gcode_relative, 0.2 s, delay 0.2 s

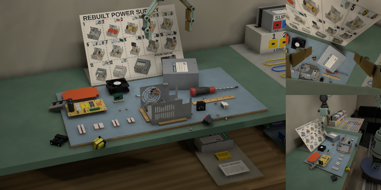R 811 175 189, 0 -1 -100, 0 -100 1, 176. Base. Camera -686 1055 816, 79 -40 -46, -46 -89 -3

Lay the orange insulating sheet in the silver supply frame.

G91 G1 X0.0 Y0.0 Z0.0 A0.0 B0.0 C0.0 S176.0
M100 (base) -4.2 -16.4 2.0
